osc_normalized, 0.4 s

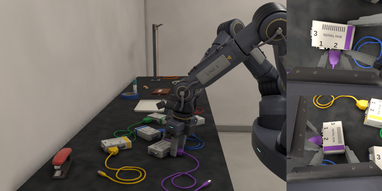R 514 168 20, 37 53 -77, 82 -57 1, 59. L 490 228 17, 14 -9 -99, -54 -84 0, 32. Camera 453 1157 426, 16 -96 -22, -99 -15 -3

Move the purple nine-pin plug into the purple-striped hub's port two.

[0.000, 0.000, 0.000, 0.000, 0.000, 0.000, 0.10, -0.062, 0.046, -0.001, 0.000, 0.000, 0.000, 1.00]
